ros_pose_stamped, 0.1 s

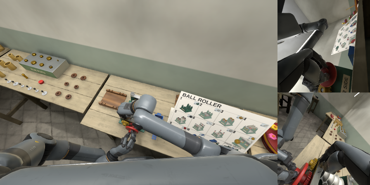R 369 56 944, 2 0 -100, 40 92 1, 0, tips 17 40 123, 24 52 125, 6 48 122, -13 42 61. L 290 31 888, 91 -40 0, 27 61 -74, 17, tips 17 -28 123, 25 -60 124, 6 -64 124, -14 -42 56. Base. Head -3 56. Camera 118 -3 1556, 56 -3 -83, -5 -100 0
right_pose: {position: {x: 0.3689, y: 0.0562, z: 0.9442}, orientation: {x: 0.206, y: 0.979, z: 0.004, w: 0.010}}
right_gripper: {position: 0.0000}
right_thumb: {thumb_x: 0.0169, thumb_y: 0.0402, thumb_z: 0.1226}
right_index: {index_x: 0.0239, index_y: 0.0519, index_z: 0.1246}
right_middle: {middle_x: 0.0056, middle_y: 0.0475, middle_z: 0.1223}
right_ring: {ring_x: -0.0133, ring_y: 0.0415, ring_z: 0.0608}
left_pose: {position: {x: 0.2898, y: 0.0310, z: 0.8884}, orientation: {x: -0.148, y: 0.693, z: -0.413, w: 0.572}}
left_gripper: {position: 0.0175}
left_thumb: {thumb_x: 0.0169, thumb_y: -0.0281, thumb_z: 0.1234}
left_index: {index_x: 0.0247, index_y: -0.0604, index_z: 0.1242}
left_middle: {middle_x: 0.0056, middle_y: -0.0637, middle_z: 0.1243}
left_ring: {ring_x: -0.0135, ring_y: -0.0425, ring_z: 0.0561}
base: {forward: 0.0000, left: 0.0000, turn_left: 0.000}
head: {pan: -0.051, tilt: 0.978}

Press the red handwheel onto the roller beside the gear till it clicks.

right_pose: {position: {x: 0.3675, y: 0.0532, z: 0.9324}, orientation: {x: 0.205, y: 0.979, z: -0.007, w: 0.000}}
right_thumb: {thumb_x: 0.0173, thumb_y: 0.0441, thumb_z: 0.1218}
right_index: {index_x: 0.0239, index_y: 0.0507, index_z: 0.1236}
right_middle: {middle_x: 0.0056, middle_y: 0.0500, middle_z: 0.1235}
right_ring: {ring_x: -0.0135, ring_y: 0.0416, ring_z: 0.0605}
left_pose: {position: {x: 0.2889, y: 0.0321, z: 0.8885}, orientation: {x: -0.147, y: 0.692, z: -0.415, w: 0.572}}
left_gripper: {position: 0.0026}
left_thumb: {thumb_x: 0.0189, thumb_y: -0.0505, thumb_z: 0.1161}
left_index: {index_x: 0.0238, index_y: -0.0515, index_z: 0.1212}
left_middle: {middle_x: 0.0056, middle_y: -0.0525, middle_z: 0.1200}
left_ring: {ring_x: -0.0134, ring_y: -0.0425, ring_z: 0.0560}
base: {forward: -0.0001, left: 0.0000, turn_left: 0.000}
head: {pan: -0.053, tilt: 0.976}
